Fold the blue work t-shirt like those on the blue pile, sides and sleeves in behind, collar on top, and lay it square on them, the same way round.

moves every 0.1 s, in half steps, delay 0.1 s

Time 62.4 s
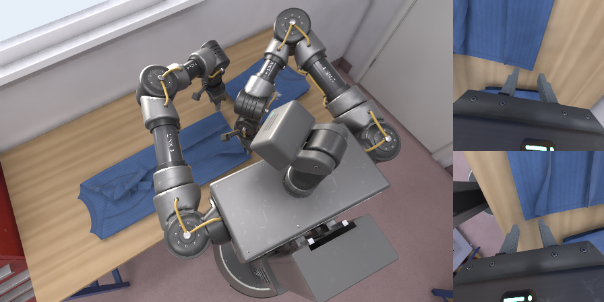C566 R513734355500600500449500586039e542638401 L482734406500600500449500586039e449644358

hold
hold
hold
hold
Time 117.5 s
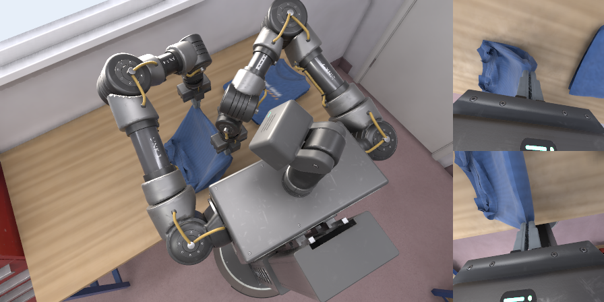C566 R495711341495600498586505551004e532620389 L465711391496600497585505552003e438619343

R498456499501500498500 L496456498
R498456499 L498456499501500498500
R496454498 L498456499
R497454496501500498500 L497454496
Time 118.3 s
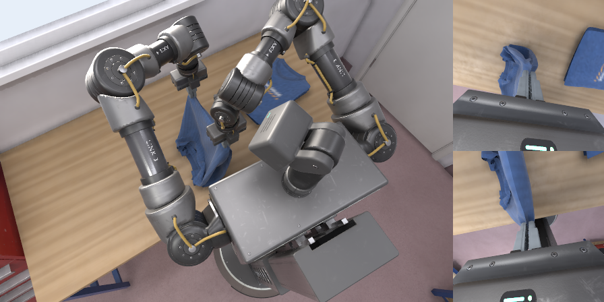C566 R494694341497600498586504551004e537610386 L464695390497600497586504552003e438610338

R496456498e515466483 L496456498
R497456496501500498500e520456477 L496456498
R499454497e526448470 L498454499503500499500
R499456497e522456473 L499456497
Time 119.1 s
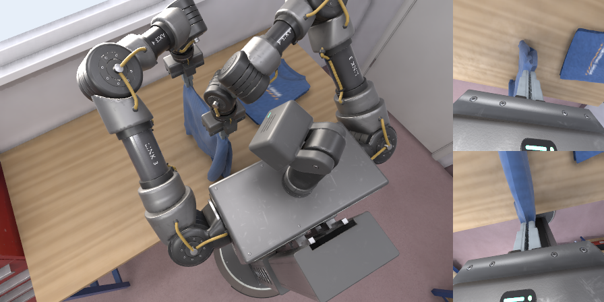C566 R493678340499600499586502551004e544596378 L463678390498600499586502552003e440601332

R499472497 L498472499e513478486
R499476497 L501476498e512480488
R500480500 L498478499e512482488
R500484500 L498484499e509486491
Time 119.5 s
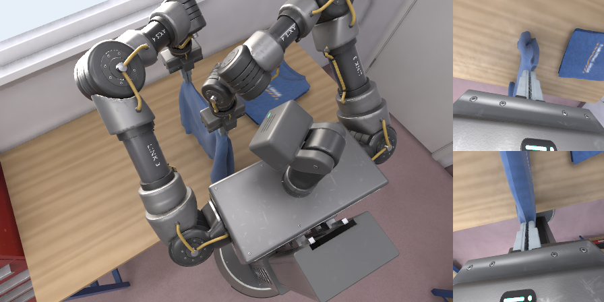C566 R493672340499600500586501551004e546592376 L463673390499600499586501552003e443596329

R500486500501500498500 L498486499e505492494
R500488500 L500490500e504494495
R500492500 L500492500
hold
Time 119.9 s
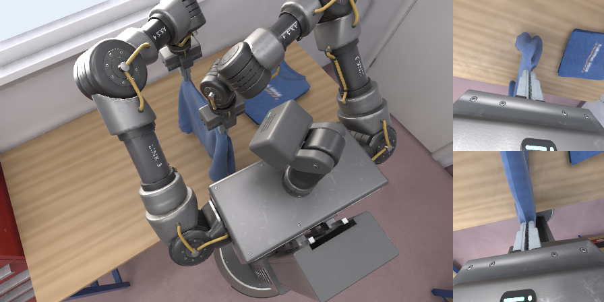C566 R493670340500600500586500551004e546591374 L463671390499600499586501552003e445594328

hold
hold
hold
hold
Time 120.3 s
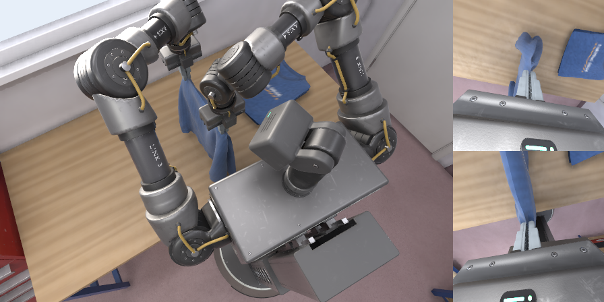C566 R493670340500600500586500551004e546591374 L463671390499600499586501552003e445594328

hold
hold
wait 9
R501492498 L500492500
R501478498e503480499 L500478500e499480497
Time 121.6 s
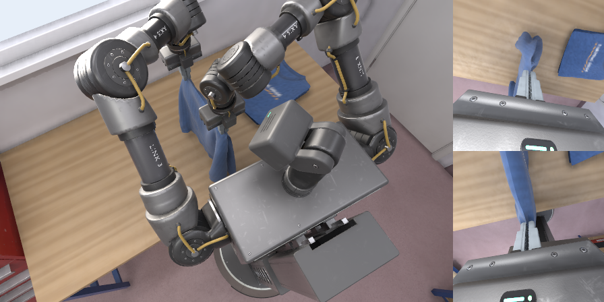C566 R493670340500600500586500551004e546591374 L463670390499600499586501552003e445594328

R500460500e503462499 L501460498e498462499
R500448500e502450501 L501448498e498450499
R501448498e500450500 L501448498e500450500
R501456498e499454502 L500456500e497454501
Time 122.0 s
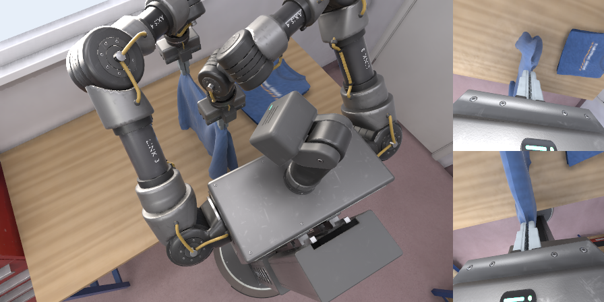C566 R493661340499600500586500551004e547582374 L463662390499600499586501552003e445586328

R500472500e496468503 L499472502e496468500
Re498488504
hold
R500500500
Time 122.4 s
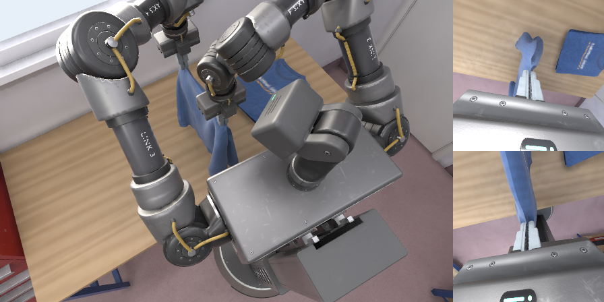C566 R493658340500600500586500551004e546579374 L462658390499600499586501552003e445582328

hold
hold
hold
hold
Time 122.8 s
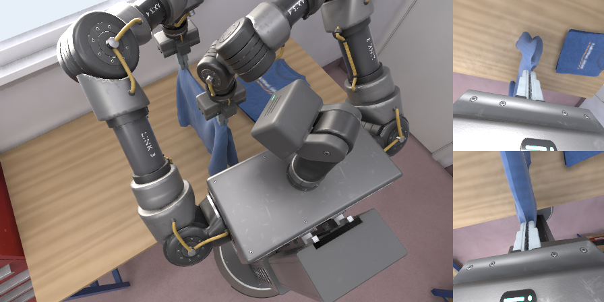C566 R493658340500600500586500551004e546579374 L463658390499600499586501552003e445582328

hold
hold
hold
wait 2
B500500503
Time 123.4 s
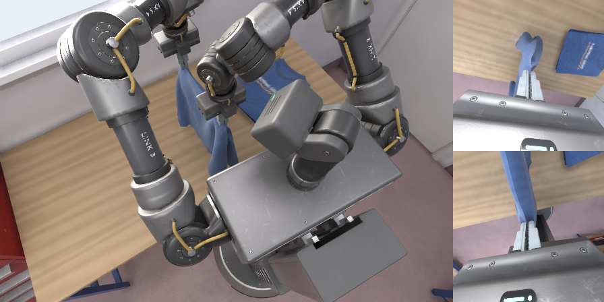C566 R493658340500600500586500551004e546579374 L463658390499600499586501552003e445582328

B500500506
B500500509
B500500511
B500500512
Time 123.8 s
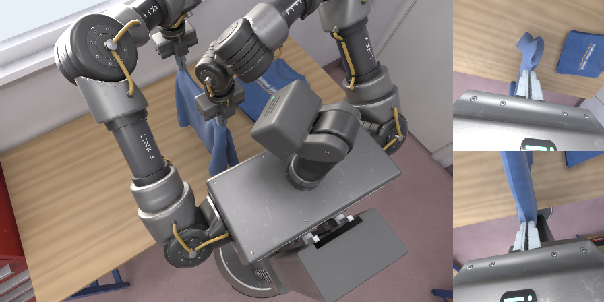C566 R492658339500600500585500553004e545579374 L461658388499600499585501553003e444582327

B500500515
B500500516
B500500519
B500500520
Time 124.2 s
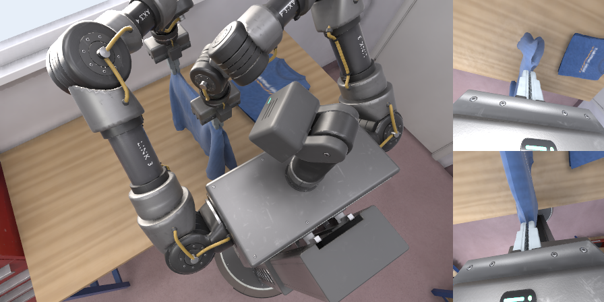C566 R489658337500600500582500557004e539579374 L455658384499600499582501558003e442582322

B500500521
B500500522
L501498498 B500500523
B500500524
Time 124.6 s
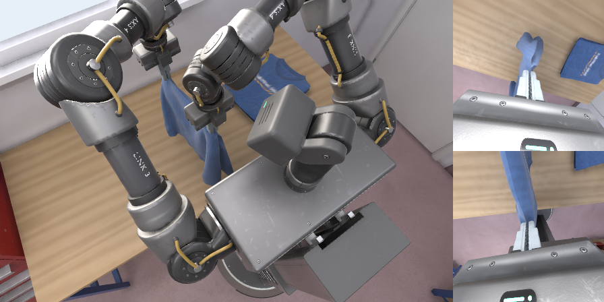C566 R485658333500600500578500562004e533579374 L448658378499600499578501563003e439582315

B500500523
B500500524
B500500524
L500500500 B500500524
